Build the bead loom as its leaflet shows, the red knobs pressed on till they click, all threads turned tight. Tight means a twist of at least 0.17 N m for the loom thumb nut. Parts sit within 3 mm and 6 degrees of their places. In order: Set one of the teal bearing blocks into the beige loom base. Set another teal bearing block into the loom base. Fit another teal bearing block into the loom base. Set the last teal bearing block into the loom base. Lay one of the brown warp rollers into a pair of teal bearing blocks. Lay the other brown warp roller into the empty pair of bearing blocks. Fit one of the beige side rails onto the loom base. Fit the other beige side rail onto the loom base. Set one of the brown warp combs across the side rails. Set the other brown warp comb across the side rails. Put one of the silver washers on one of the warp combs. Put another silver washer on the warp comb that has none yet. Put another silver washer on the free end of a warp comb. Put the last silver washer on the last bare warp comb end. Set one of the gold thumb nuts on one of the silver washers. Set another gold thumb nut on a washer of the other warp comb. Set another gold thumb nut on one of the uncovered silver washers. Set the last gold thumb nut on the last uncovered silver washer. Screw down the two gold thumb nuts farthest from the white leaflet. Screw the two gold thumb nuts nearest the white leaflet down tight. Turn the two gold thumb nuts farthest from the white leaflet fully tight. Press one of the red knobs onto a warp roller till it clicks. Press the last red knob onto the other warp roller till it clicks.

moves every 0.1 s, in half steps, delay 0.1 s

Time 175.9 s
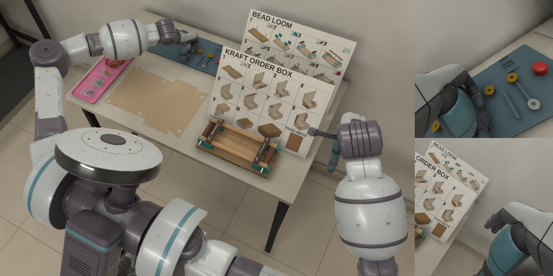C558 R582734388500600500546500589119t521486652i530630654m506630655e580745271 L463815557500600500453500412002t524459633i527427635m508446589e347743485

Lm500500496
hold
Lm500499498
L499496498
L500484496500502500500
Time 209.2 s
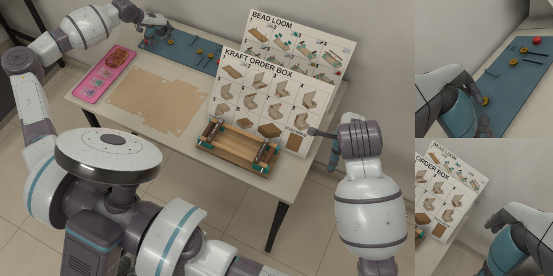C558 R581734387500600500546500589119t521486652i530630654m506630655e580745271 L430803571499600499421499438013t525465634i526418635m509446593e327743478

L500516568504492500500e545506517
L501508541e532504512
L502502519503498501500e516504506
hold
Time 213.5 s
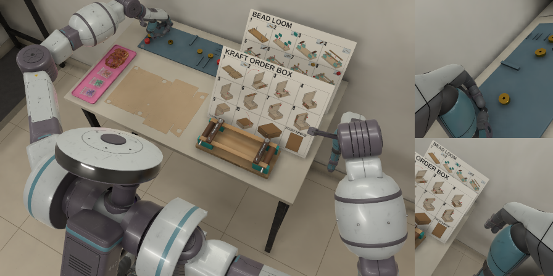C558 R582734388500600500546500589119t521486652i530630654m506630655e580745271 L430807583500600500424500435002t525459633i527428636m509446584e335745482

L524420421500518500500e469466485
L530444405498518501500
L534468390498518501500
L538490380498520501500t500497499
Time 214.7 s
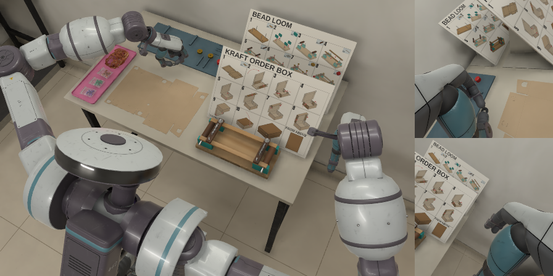C558 R582734387500600500546500589119t521486652i530630654m506630655e580745271 L451789517499600501406500467002t524459634i527429635m509445583e318737473

L546500372498520501500e517488508
L546502374498520501500e523490512
L548502373498518501500e533488516
L549502375497518499500e539488518
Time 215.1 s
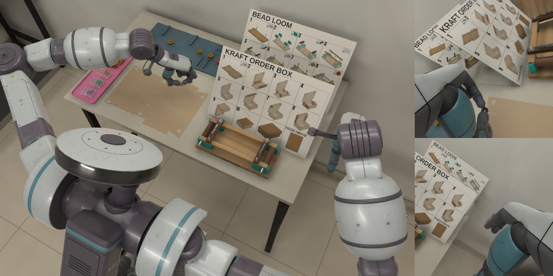C558 R582734387500600500546500589119t521486652i530630654m506630655e580745271 L460789491499600502402499479002t524459634i527429635m509445583e321734474

L550502377497518499500e548484520
L552500378497518499500e558480522
L554502377500518500500
L556502381500518500500
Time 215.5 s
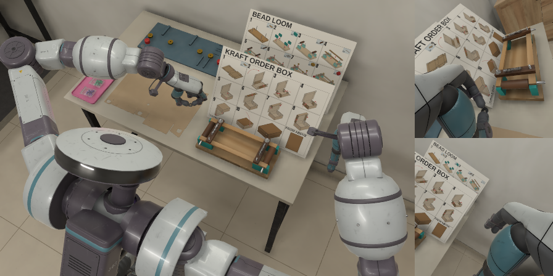C558 R581734388500600500546500589119t521486652i530630654m506630655e580745271 L470790466499600501400499491002t524459634i527429635m509445583e331731478

L556504385500518500500e584484526
L551508398497516499500e582482520
L542514418497514499500
L531516442499510498500
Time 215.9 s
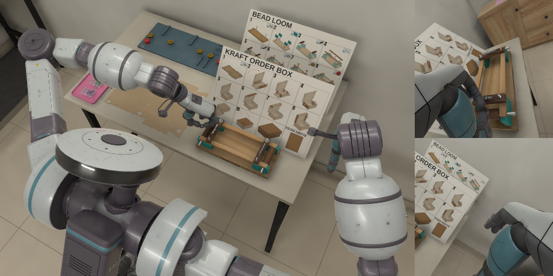C558 R582734388500600500546500589119t521486652i530630654m506630655e581746272 L480790445499600502400499502002t524459634i527429635m509445583e348727483

L518518468500506500500
L509512487i501503499m500501501
L503506497
Lm500500501
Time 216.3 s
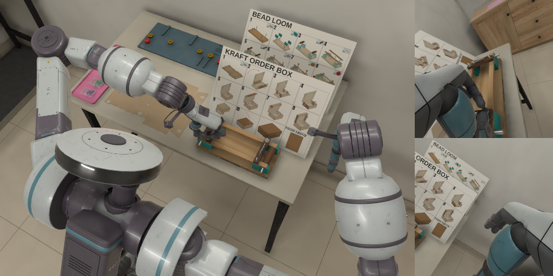C558 R582734388500600500546500589119t521486652i530630654m506630655e580745271 L486793434499600502400499509002t524459634i527429636m509445583e357727485

hold
hold
L501498502499500498500t500498500m500500501
L502498504t500498501i500502501m500500509
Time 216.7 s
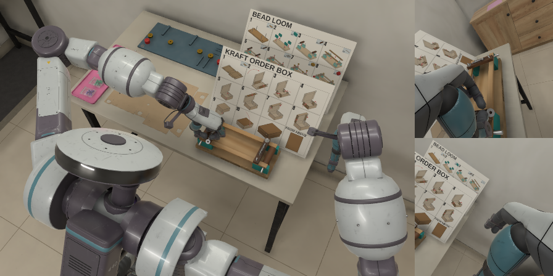C558 R582734388500600500546500589119t521486652i530630654m506630655e580745271 L486794434500600501400499509000t525457633i528431635m509445584e357728485

L502498504t500496501i500504501
Lt500495500
Lt500495500m500500501
Lt500499500
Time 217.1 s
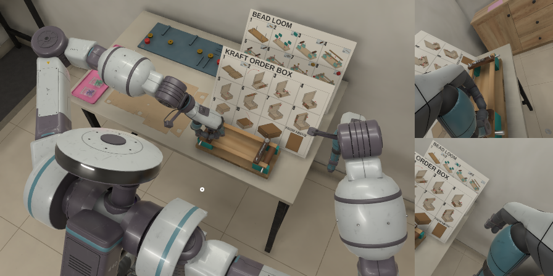C558 R582734388500600500546500589119t521486652i530630654m506630655e580745271 L487793435500600501400500509000t525453633i528434636m509445593e356728485

Lt500499499i500503499m500500498
Lt500498498m500500496
hold
Lt500498499m500500496
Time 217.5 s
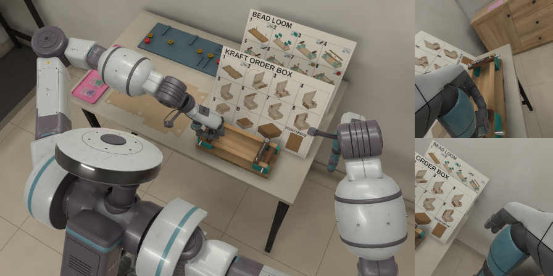C558 R582734388500600500546500589119t521486652i530630654m506630655e580745271 L487793435500600501400500509000t524452633i528435636m509445591e356728485

Lm500500497
Lm500500497
hold
hold
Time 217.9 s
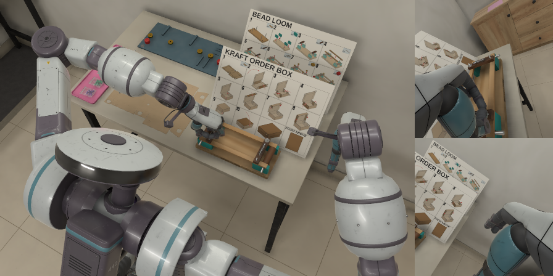C558 R582734388500600500546500589119t521486652i530630654m506630655e580745271 L487793435500600501400500509000t524452633i528435636m509445587e356728485

hold
hold
Lt500499499i500501499
hold
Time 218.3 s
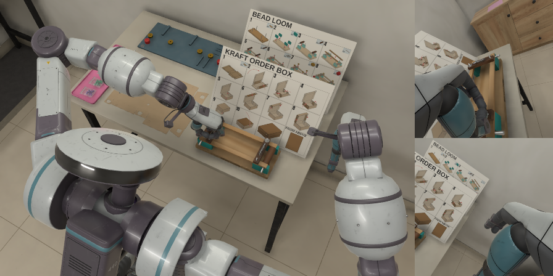C558 R582734388500600500546500589119t521486652i530630654m506630655e580745271 L487793435500600501400500509000t524452633i528435636m509445586e356728485

hold
E507504
E529519
E562540
E595561
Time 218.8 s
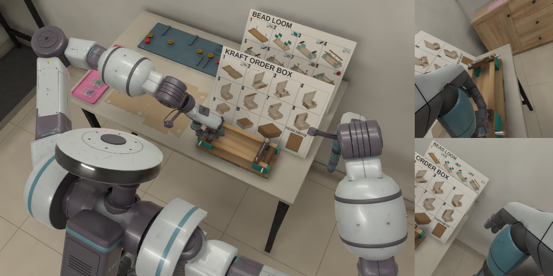C558 R582734388500600500546500589119t521486652i530630654m506630655e580745271 L487793435500600501400500509000t524452633i528435635m509445586e356728485

E616575
E619577
E603566
E570545
